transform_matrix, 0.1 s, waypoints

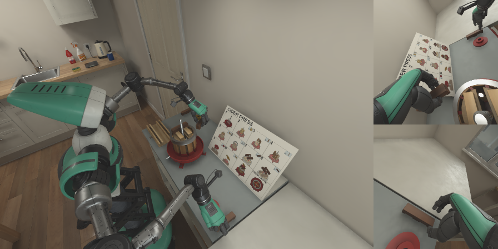R 455 -435 63, 8 1 -100, 19 -98 1, 44, tips 15 17 124, 23 76 125, 6 76 125, -10 40 66, -21 39 59. L 579 8 216, 4 4 -100, -59 81 0, 18, tips 14 -30 124, 23 -64 125, 6 -63 125, -10 -42 56, -22 -42 51. Base. Camera 318 -680 831, 20 74 -64, 93 -35 -11
right matrix: 0.978 0.192 0.080 0.455 0.192 -0.981 0.009 -0.435 0.080 0.007 -0.997 0.063; gripper: 0.044; thumb: 0.015 0.017 0.124; index: 0.023 0.076 0.125; middle: 0.006 0.076 0.125; ring: -0.010 0.040 0.066; little: -0.021 0.039 0.059
left matrix: -0.806 -0.590 0.042 0.579 -0.589 0.807 0.035 0.008 -0.055 0.004 -0.998 0.216; gripper: 0.018; thumb: 0.014 -0.030 0.124; index: 0.023 -0.064 0.125; middle: 0.006 -0.063 0.125; ring: -0.010 -0.042 0.056; little: -0.022 -0.042 0.051
base: 0.000 0.000 0.000

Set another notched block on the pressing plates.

right ring: -0.010 0.040 0.067; little: -0.021 0.039 0.058
left matrix: -0.943 -0.322 0.081 0.482 -0.320 0.947 0.032 -0.037 -0.087 0.004 -0.996 0.228; gripper: 0.004; thumb: 0.016 -0.054 0.115; index: 0.022 -0.052 0.121; middle: 0.006 -0.051 0.120; little: -0.021 -0.041 0.051
